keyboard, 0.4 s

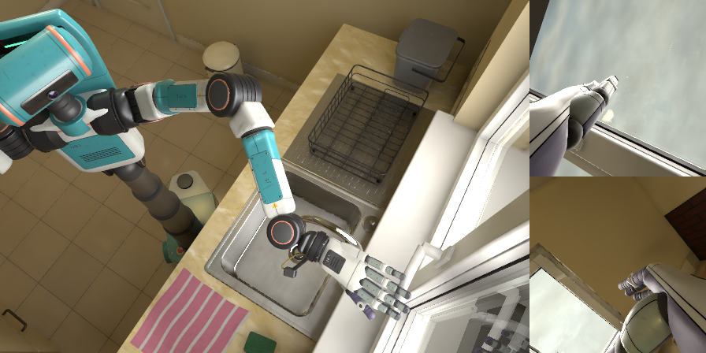R -624 528 186, 99 10 -4, -4 0 -100, 93, tips 15 -10 122, 21 103 119, 4 105 123, -13 105 119, -28 101 98. L 163 808 132, 84 53 -13, -32 67 67, 30, tips 56 -104 74, 28 -138 94, 1 -159 82, -20 -149 82, -41 -123 78. Camera 2295, -8 90 43, 100 9 0

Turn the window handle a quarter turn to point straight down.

R> a2 s2 L> d22 f10 w37 i13 l8 x17 index -1 0 -1 middle 2 7 7 ring 2 6 6 little 0 1 1
